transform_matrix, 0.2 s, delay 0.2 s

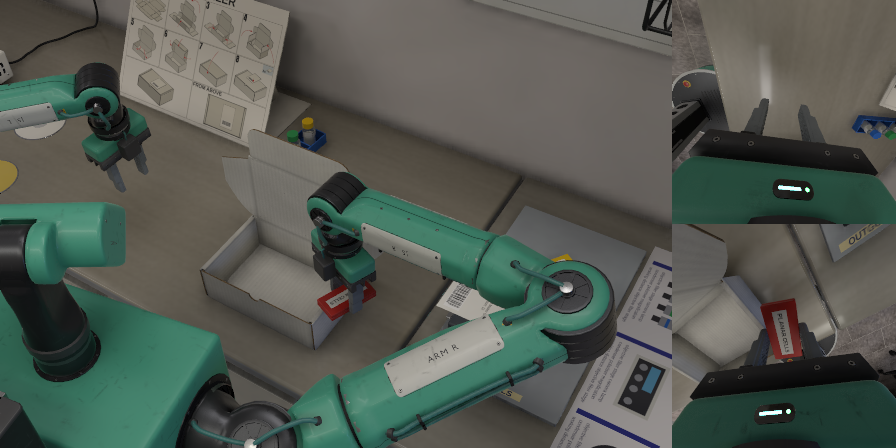R 431 -195 123, 0 -1 -100, -54 -84 0, 43. L 531 279 147, 8 1 -100, 95 -29 7, 44. Base. Camera -341 -573 1177, 62 31 -72, 40 -92 -5
right matrix: 0.842 -0.540 0.003 0.431 -0.540 -0.842 -0.006 -0.195 0.006 0.003 -1.000 0.123; gripper: 0.043
left matrix: 0.291 0.954 0.075 0.531 0.956 -0.293 0.010 0.279 0.032 0.069 -0.997 0.147; gripper: 0.044
base: 0.000 0.000 0.000

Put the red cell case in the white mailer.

right matrix: 0.944 -0.331 0.004 0.462 -0.331 -0.944 0.000 -0.073 0.004 -0.002 -1.000 0.118; gripper: 0.037
left matrix: 0.291 0.954 0.075 0.532 0.956 -0.293 0.009 0.279 0.031 0.069 -0.997 0.146
